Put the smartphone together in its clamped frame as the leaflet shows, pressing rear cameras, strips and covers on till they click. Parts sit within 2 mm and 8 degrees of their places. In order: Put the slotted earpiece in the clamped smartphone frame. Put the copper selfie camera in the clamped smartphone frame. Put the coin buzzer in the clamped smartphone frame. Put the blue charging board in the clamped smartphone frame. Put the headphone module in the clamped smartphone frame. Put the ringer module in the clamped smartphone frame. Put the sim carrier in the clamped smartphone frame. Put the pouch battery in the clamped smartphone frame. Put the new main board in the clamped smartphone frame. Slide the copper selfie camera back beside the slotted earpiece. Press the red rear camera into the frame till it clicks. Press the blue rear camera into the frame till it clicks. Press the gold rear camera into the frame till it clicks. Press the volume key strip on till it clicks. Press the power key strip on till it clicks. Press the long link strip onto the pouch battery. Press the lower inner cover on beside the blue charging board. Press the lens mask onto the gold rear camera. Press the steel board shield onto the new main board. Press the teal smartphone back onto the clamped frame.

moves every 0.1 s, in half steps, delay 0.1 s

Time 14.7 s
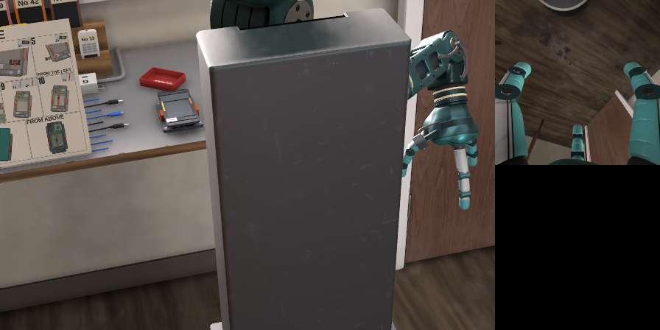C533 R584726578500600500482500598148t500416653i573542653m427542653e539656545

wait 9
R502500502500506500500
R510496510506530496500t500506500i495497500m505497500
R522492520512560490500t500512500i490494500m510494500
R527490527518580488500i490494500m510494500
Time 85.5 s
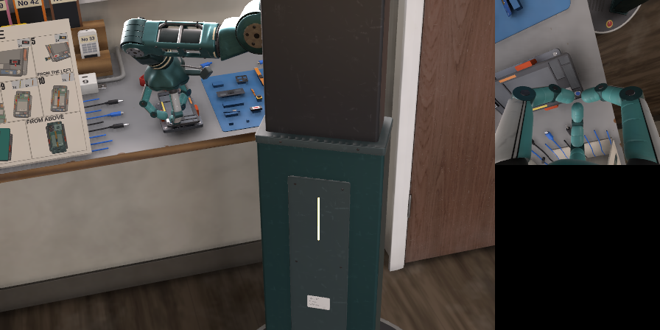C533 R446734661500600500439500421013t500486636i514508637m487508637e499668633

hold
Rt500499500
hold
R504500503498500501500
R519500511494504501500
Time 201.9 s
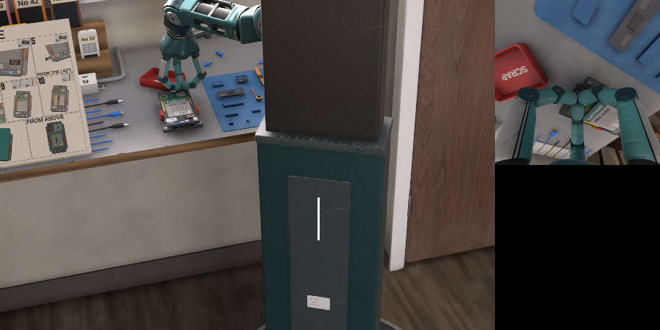C533 R450735699496600496522497402004t500490636i509505636m491505636e509670646

hold
R500506500
R500512500498500501500
R500512500
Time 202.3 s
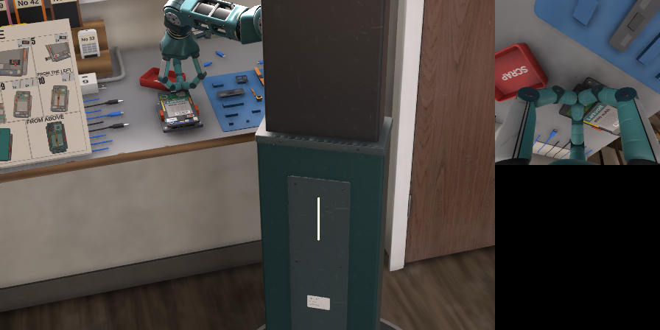C533 R450735699496600496522497402004t500490636i509505636m491505636e509670645

R500506500
R500502500
R501502502
R498502501
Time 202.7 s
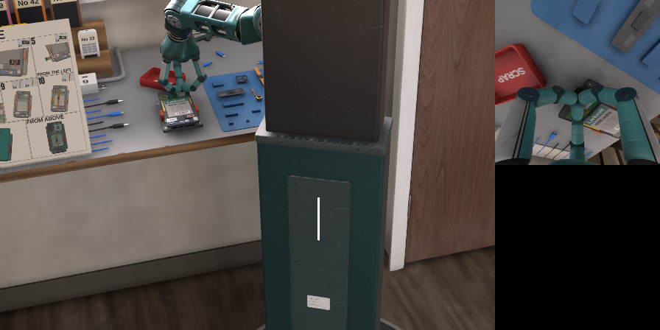C533 R450737699495600495522496402004t500490636i509505636m491505636e509669646

hold
R496500497
R498500496
R500500496
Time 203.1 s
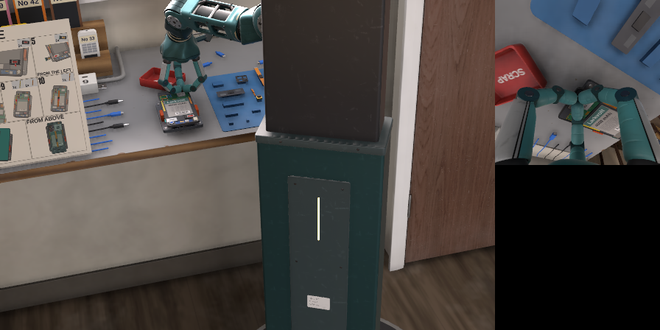C533 R450737699496600495522496402004t500490636i509505636m491505636e509669646

R502500499
hold
R501502502
hold
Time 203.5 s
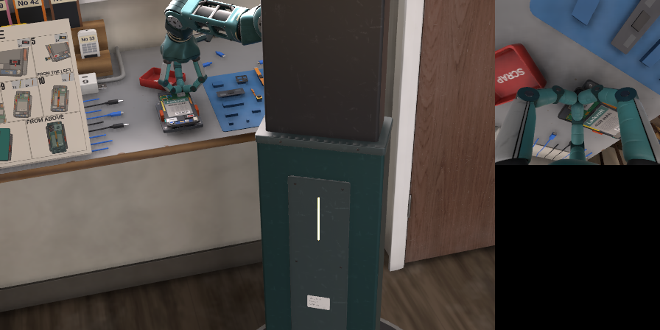C533 R450737699495600495522496402004t500490636i509505636m491505636e509670646

R500502500t500503498i494497496m506497496
Rt500501500i498499499m502499499
Rt500499500i501500500m499500500
Rt500498500i501501500m499501500
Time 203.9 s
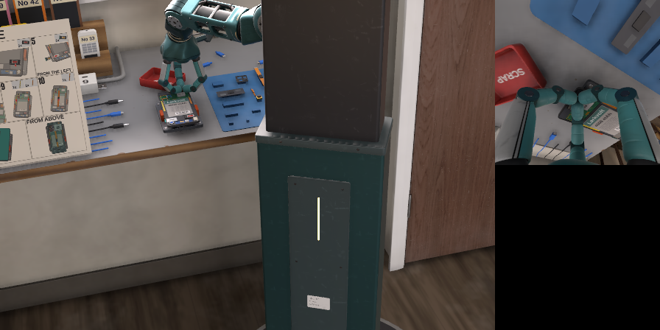C533 R450737699495600495522496402004t500490636i509505636m491505636e509669646

Rt500497500i502501500m498501500
Rt500497500i503502500m497502500
Rt500497500m496502501
Ri503502500
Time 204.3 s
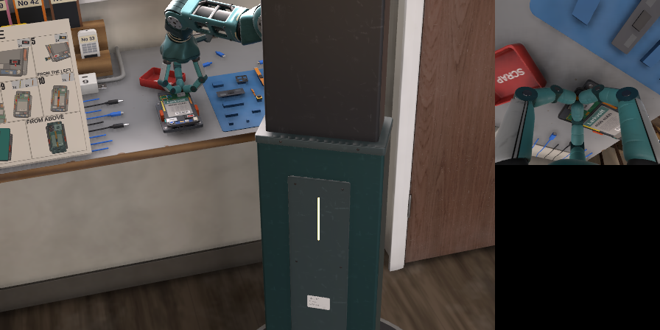C533 R450738699495600495522496402008t500487636i511506636m490506635e509669646

Rm497502502
R500498500i502501501
R499496498m497502501
R499486498i500500501m497502502
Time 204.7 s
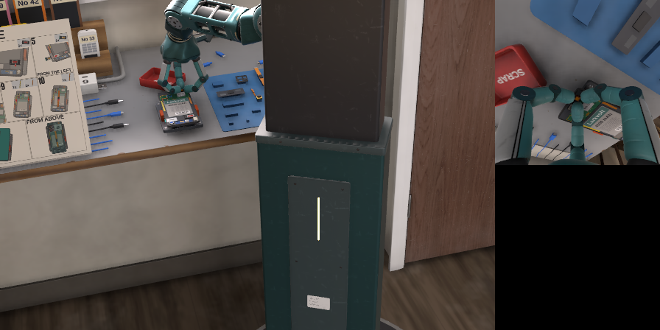C533 R450737699495600495522496402012t500486636i513508636m488507636e509669646

R501476497
R502470499
R500472500m501500500
R501482502
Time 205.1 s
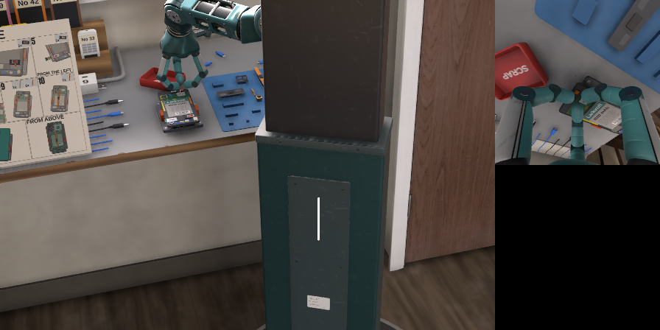C533 R450732699495600495522497402014t500486636i513508637m486508637e510670645

Rm502499499
hold
R498500501
R502500499t500499501m499500500
R517500498
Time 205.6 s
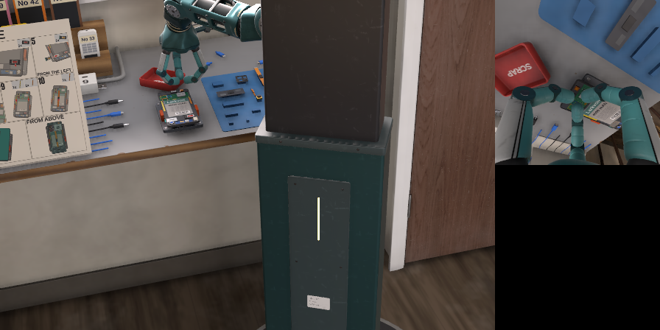C533 R450731699495600495522496402013t500486636i513508637m487507637e510670645

R539500497502500499500t500499500
R561500497
R580502495501500497500
R594502493501500497500
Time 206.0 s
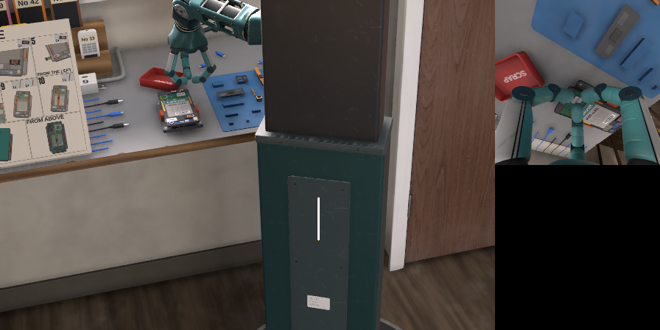C533 R459731699496600496522497402014t500485636i513508637m486508637e518674641

R605502492503500496500
R609502492
R607502493503500496500
R603502493
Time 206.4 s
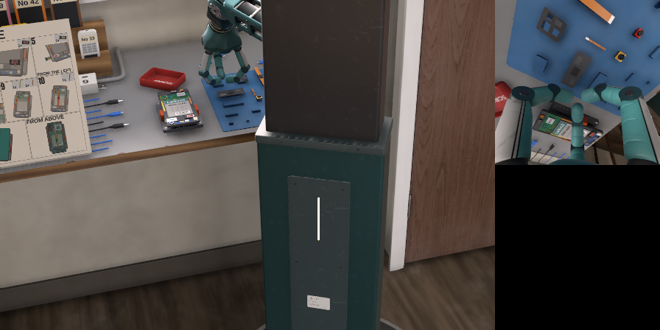C533 R479731697497600498522498402014t500485636i513508637m486508637e530677634

R599502493503500496500
R588502493
R571502495
R547508497501502497500
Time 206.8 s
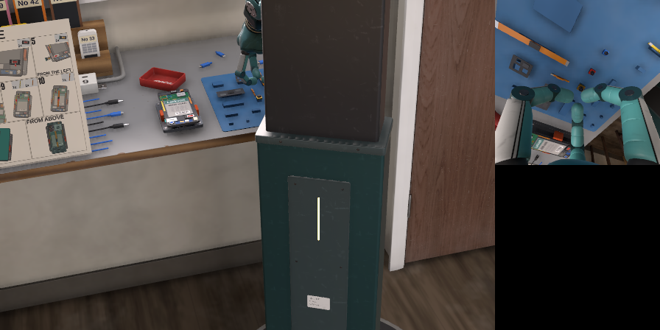C533 R501732695499600499522499402014t500485636i513508637m486508637e540678622

R526514499
R511512499
hold
hold
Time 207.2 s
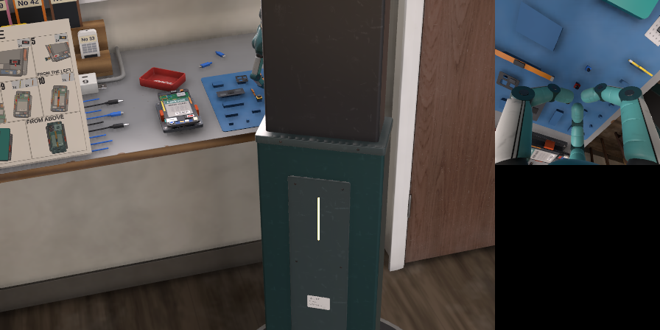C533 R506734695500600500521500402014t500485636i513508637m486508637e541678620

hold
R500514500500498500500
R501528502500496500500
R501532502
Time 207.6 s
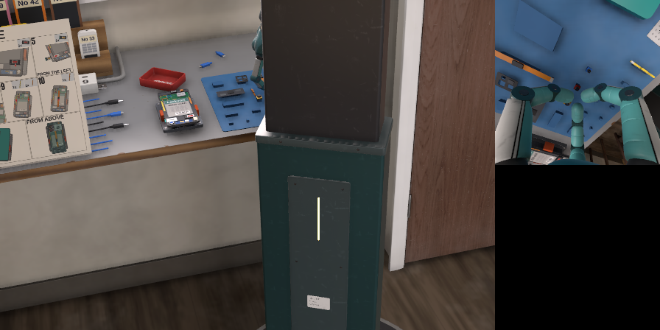C533 R506736695500600500522500402014t500485636i513508637m486508637e541678620

R500528500
R500520500
R500514500
R500508500
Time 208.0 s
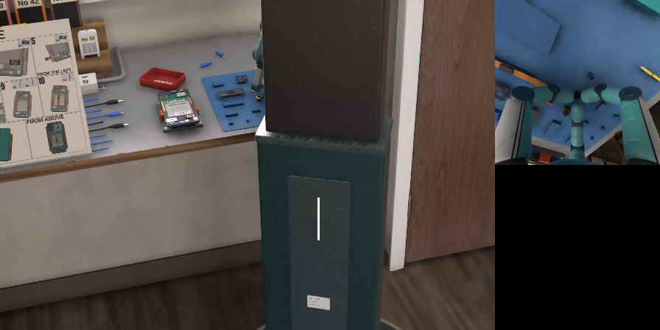C533 R506741695500600500523500403014t500485636i513508637m486508637e541678620

R500504500
hold
hold
Rt500505501i495497500m505497500
R500500500
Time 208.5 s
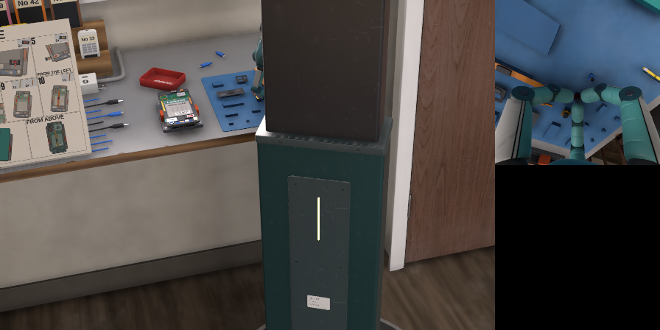C533 R506742695500600500522500403013t500485636i512507637m487508637e541678620

Rt500505500
Rt500501499i499499499m501499499
Rt500502498i496498497m504498497
Rt500503497i495497495m505497495
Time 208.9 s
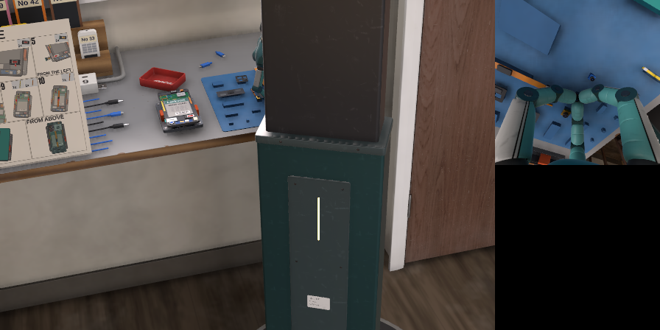C533 R506742695500600500522500403007t500489637i510506637m489506637e541678620

R500500500i495497496m505497496
R500496500
R500492500
R500488500
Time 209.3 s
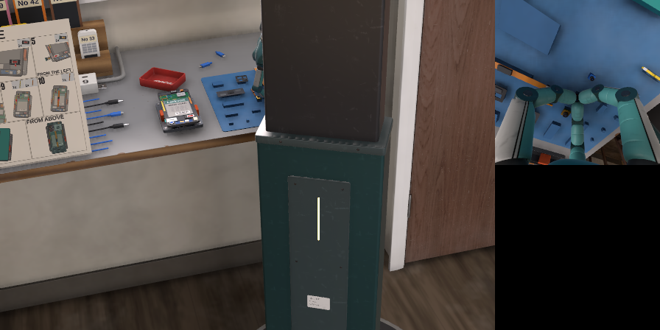C533 R506741695500600500522500403007t500489636i510506637m490506637e541678620

R500488500
R500488500
R500490500
hold
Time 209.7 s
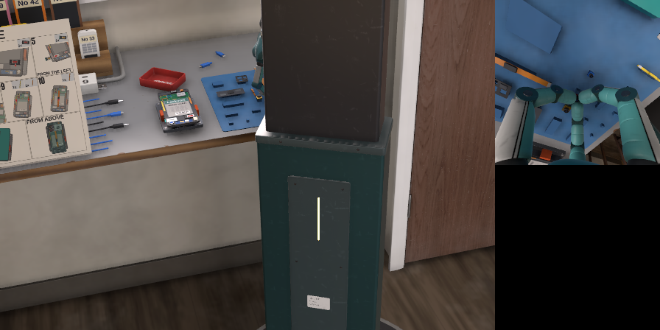C533 R506739695500600500522500403007t500489636i510506637m490506637e541678620

hold
hold
R479496499t500504497i493496495m507496495
R454492496t500505497i492496494
R424492494499500498500
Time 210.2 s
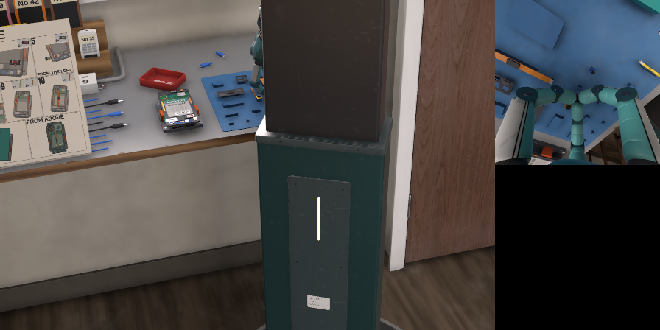C533 R502737695500600500522500403007t500489636i510506637m490506637e540678622

R403494491m508496494
R387492490497500499500
R381492488497500499500
R379492487497500499500
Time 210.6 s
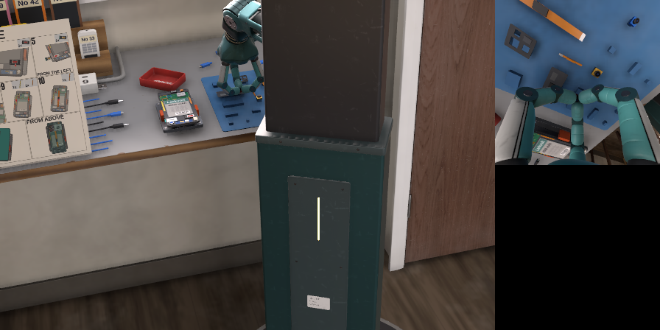C533 R483736693501600499522498403007t500489636i510506637m490506637e534678629

R379492487497500499500
R379490487497500499500
R383490487497500499500
R397492489
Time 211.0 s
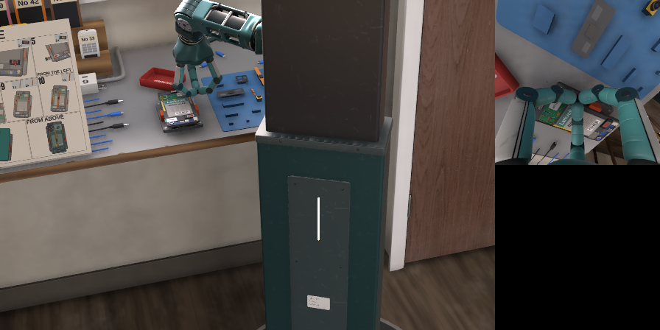C533 R457735690503600497522496403007t500489636i510506637m490506637e517674638

R416494491499500498500
R444502494
R467506496
R488506499
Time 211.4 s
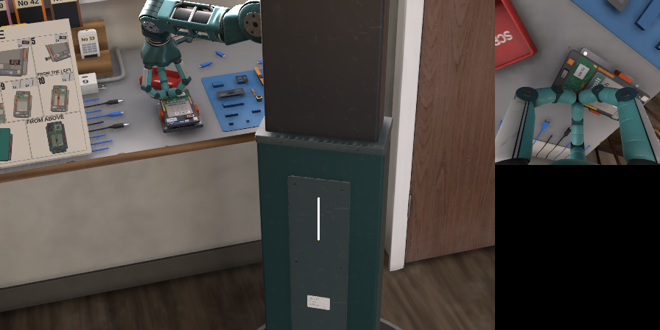C533 R441735689504600496522495403007t500489636i510506637m490506637e500666644

R496502500499500503500
hold
hold
R501504502
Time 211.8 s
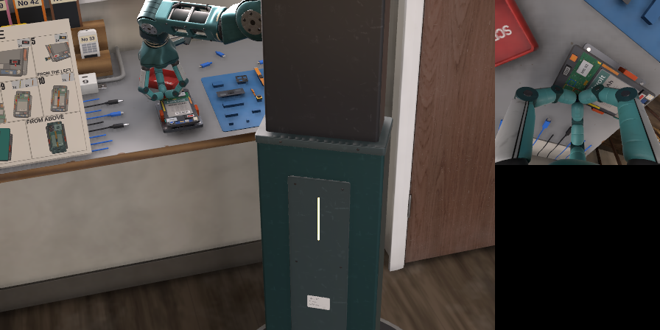C533 R440735689503600496522495403007t500489636i510506637m490506637e500666644

R501510502
R503510501
R503508501
R501506502
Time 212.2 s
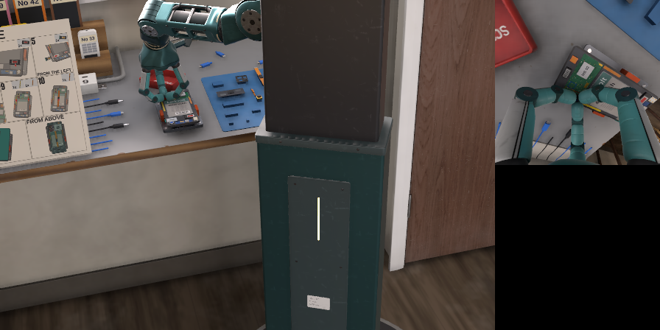C533 R441737689503600496522495403007t500489636i510506637m490506637e500666644

R500504500
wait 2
R500506500t500508495i487493490m512493491
R500510500t500512491i482490484m518490485
R500514500t500513491i481490483m519490484
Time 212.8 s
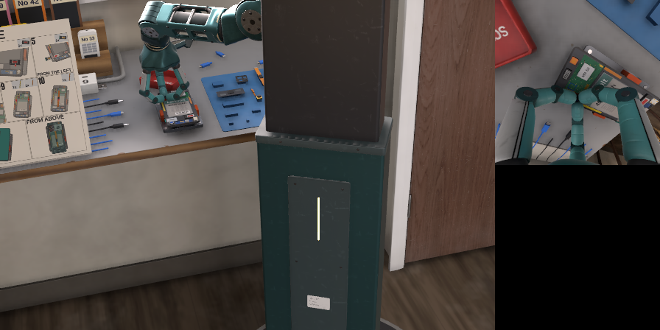C533 R440737689503600496522495403007t500489636i510506637m490506637e500666644

R500516500
R500518500
R500516500499500498500
R500512500t500514490
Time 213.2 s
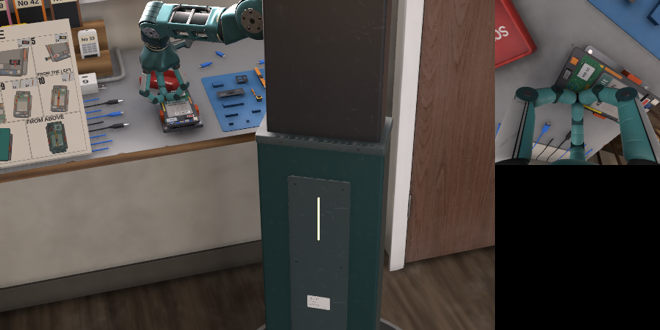C533 R441738689503600496522496403007t500489636i510506636m490506636e499665645

R500506500
R500504500
R500502500
hold
